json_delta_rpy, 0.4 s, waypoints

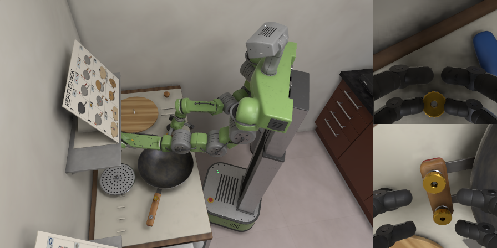R 432 94 118, 19 -1 -98, 7 100 0, 41, tips 19 -29 131, 18 28 131, -18 28 131, -18 -28 131. L 783 293 30, 55 -4 -84, -7 -100 0, 6, tips 18 13 127, 18 -9 126, -18 -18 129, -18 17 129. Base. Camera 133 952 1327, 16 -61 -78, -96 -29 2

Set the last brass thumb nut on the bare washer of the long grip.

{"right": {"position": {"x": -0.3, "y": -0.2, "z": 0.2}, "thumb": {"thumb_x": -0.3, "thumb_y": 0.1, "thumb_z": 0.0}, "index": {"index_x": 0.0, "index_y": 0.1, "index_z": -0.1}, "middle": {"middle_x": 0.0, "middle_y": -0.2, "middle_z": 0.2}, "ring": {"ring_x": 0.0, "ring_y": -0.1, "ring_z": 0.0}}, "left": {"position": {"x": -110.6, "y": 81.0, "z": 55.7}, "rotation": {"roll": 0.4, "pitch": 0.3, "yaw": 4.5}, "thumb": {"thumb_x": 0.0, "thumb_y": -0.4, "thumb_z": -0.5}, "index": {"index_x": 0.0, "index_y": -0.1, "index_z": 0.0}, "middle": {"middle_x": 0.0, "middle_y": 9.0, "middle_z": -4.1}, "ring": {"ring_x": 0.0, "ring_y": -7.1, "ring_z": -3.0}}}
